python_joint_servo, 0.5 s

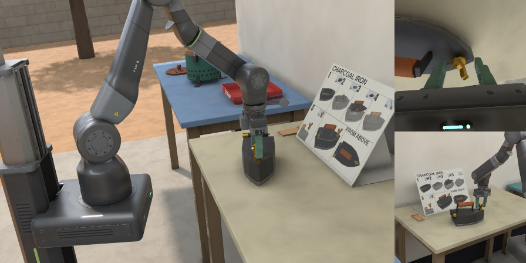R joints -22 37 95 0 48 -165, 507 110 909, 0 0 -100, 11 -99 0, 50. Torso joints 459. Camera 418 -1144 1469, -6 93 -36, 99 3 -10
arm.servo_j([-0.382, 0.651, 1.654, 0.002, 0.838, -2.876])
arm.gripper.move(0.050)
torso.move(0.459)

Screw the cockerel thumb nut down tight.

arm.servo_j([-0.385, 0.650, 1.656, 0.000, 0.835, -2.803])
arm.gripper.move(0.000)
